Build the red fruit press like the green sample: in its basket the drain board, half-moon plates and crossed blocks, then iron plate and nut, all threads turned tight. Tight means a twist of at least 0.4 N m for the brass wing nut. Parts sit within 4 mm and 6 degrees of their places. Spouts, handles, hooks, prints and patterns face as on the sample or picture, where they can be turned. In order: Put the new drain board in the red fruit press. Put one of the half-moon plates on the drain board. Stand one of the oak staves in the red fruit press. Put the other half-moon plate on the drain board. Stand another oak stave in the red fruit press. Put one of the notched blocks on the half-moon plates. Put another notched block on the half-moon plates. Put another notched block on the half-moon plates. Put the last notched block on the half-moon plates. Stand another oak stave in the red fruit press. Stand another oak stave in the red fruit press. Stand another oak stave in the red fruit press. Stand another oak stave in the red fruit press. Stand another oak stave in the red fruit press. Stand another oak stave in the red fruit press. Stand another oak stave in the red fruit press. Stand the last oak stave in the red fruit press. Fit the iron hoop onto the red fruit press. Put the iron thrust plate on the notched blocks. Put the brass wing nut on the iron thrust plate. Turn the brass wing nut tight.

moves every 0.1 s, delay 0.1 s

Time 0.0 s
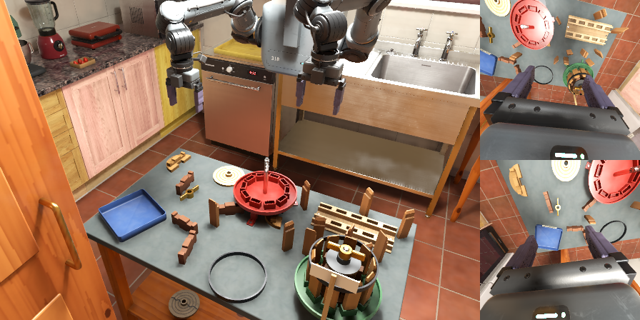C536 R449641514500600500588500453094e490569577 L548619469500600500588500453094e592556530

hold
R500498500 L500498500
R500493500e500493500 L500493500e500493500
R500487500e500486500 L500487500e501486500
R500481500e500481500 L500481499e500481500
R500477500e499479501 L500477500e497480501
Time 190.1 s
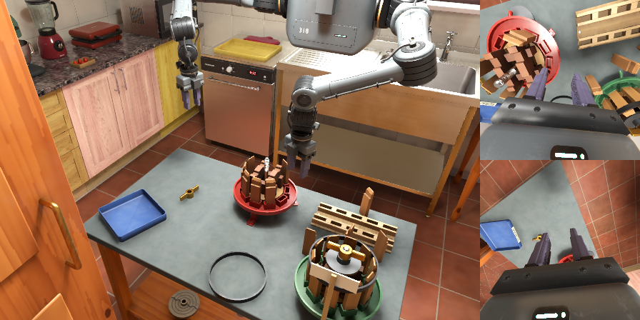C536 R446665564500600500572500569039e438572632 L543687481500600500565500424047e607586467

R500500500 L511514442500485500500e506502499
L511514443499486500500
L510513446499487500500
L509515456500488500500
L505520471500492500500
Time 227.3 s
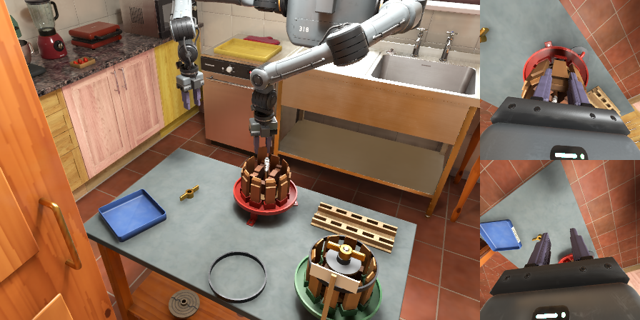C536 R446665564500600500572500569039e438572632 L514691522500600500599500514032e567581489

L500501500
L501503500
L501505500
L500505500
L500505500
L500505500e500509501
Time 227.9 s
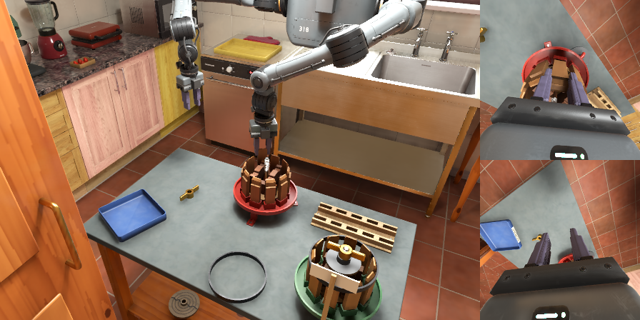C536 R446665564500600500572500569039e438572632 L515693522500600500599500514032e567582490

L500505500e502511500
L500505500e502511500
L500505500e502509500
L500506500
L500505500
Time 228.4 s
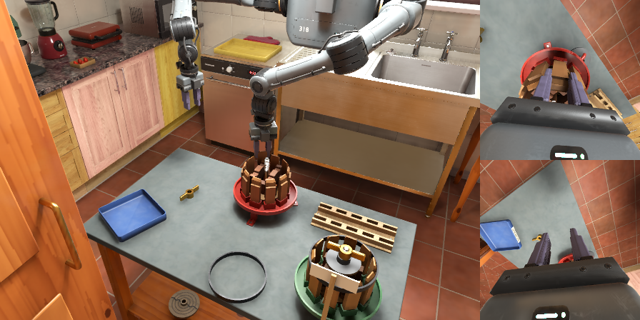C536 R446665564500600500572500569039e438572632 L515696522500600500599500514032e568587490

L501505500
L500505500
L500505500
L500505500
L500505500
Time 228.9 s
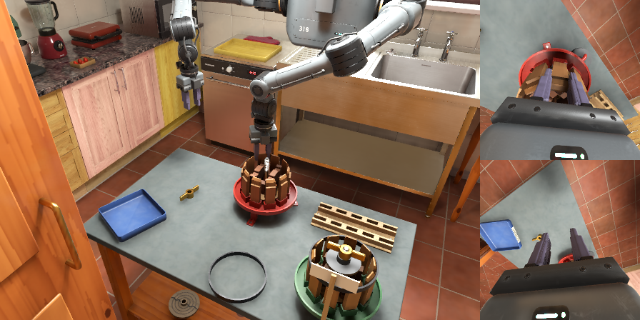C536 R446665564500600500572500569039e438572632 L515699522500600500599500514032e568589490

L500504500
L500504500
L500500500
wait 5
L500500500500500500510
L501500500500500500507
hold
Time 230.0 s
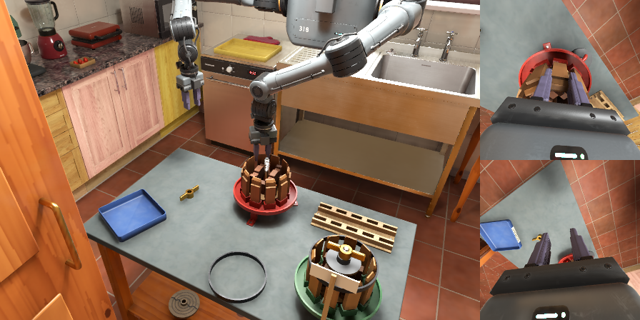C536 R446665564500600500572500569039e438572632 L514699522500600500599500514032e568590491

L500500500
hold
L500496500
L500491500
L500480499
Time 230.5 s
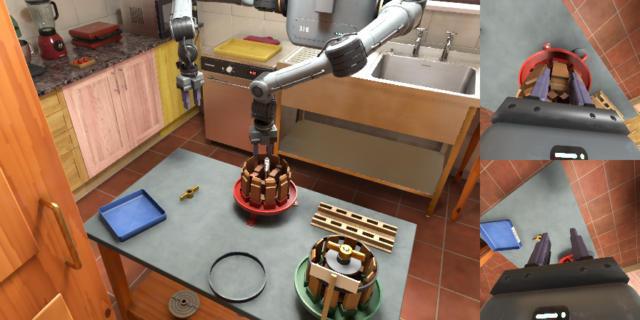C536 R446665564500600500572500569039e438572632 L515698523500600500599500514039e568589490

L500468500
L500468500
L499478500
L500489500
L501496500
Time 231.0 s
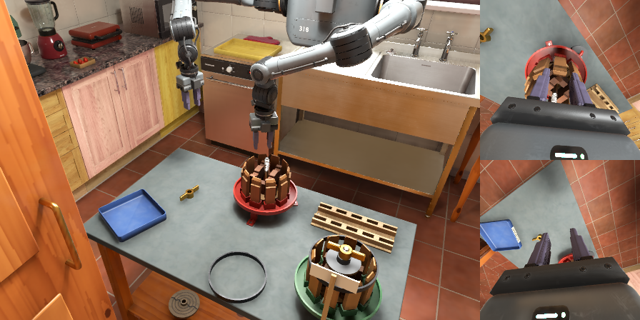C536 R446665564500600500572500569039e438572632 L514685522499600500599501514039e569581487

hold
hold
hold
hold
B505499500
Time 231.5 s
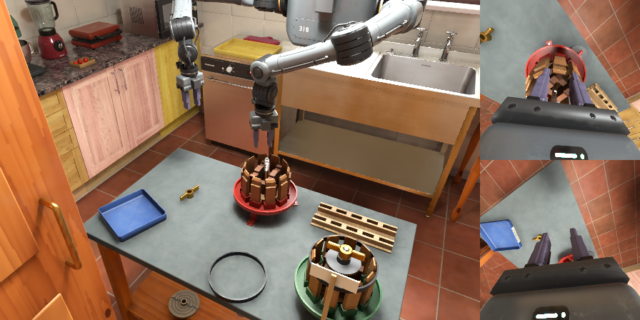C536 R446665564500600500572500569039e438572632 L515684522500600500599500514039e569580487

B516497500
B528495500
B539493500
B548492500
B555491500
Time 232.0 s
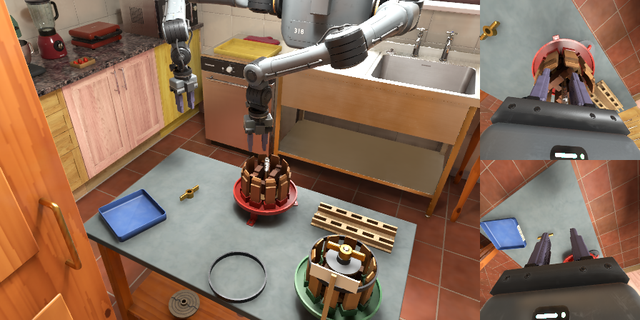C536 R440665555500600500572500569039e431572623 L508684514500600500599500514039e562580478

B560490500
B563489500
B563489501
B560489501
B555490500
